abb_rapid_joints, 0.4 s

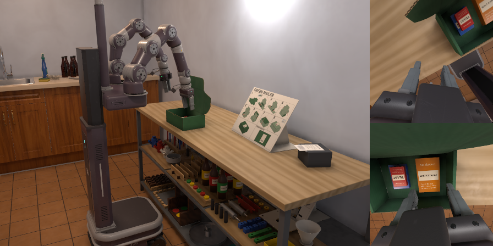R joints -18 37 10 111 -9 14 19, 445 -74 135, 15 1 -99, 14 -99 1, 63. L joints 3 8 34 106 10 24 -56, 420 196 205, 15 -6 -99, -69 -72 -6, 45. Torso joints 762. Base. Camera -469 -1830 602, 43 86 -28, 89 -45 -1
T_ROB_R: MoveAbsJ [-17.8,36.9,10.4,110.9,-9.3,13.5,18.8], vmax, fine, tool0;
T_ROB_R: g_MoveTo 63.4;
T_ROB_L: MoveAbsJ [3.4,8.0,34.0,106.2,9.6,23.9,-56.2], vmax, fine, tool0;
T_ROB_L: g_MoveTo 44.6;
Set_torso [762.3];
Set_base [0.0,0.0,0.0];

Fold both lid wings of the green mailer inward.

T_ROB_R: MoveAbsJ [-9.6,30.0,8.8,115.4,7.9,14.2,-35.4], vmax, fine, tool0;
T_ROB_R: g_MoveTo 44.7;
T_ROB_L: MoveAbsJ [3.4,7.1,34.1,102.7,15.8,26.3,-79.8], vmax, fine, tool0;
Set_base [-0.1,0.0,0.0];
